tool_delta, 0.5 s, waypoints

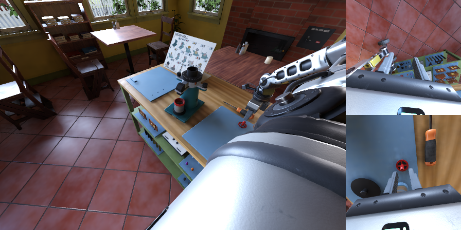R 392 482 442, 0 100 0, 74 0 68, 30. L -392 340 -2, 0 100 -1, -21 1 98, 52. Base. Head -42 47. Camera 1343, 0 73 68, 100 0 0

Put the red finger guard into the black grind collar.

R499496541500500500500
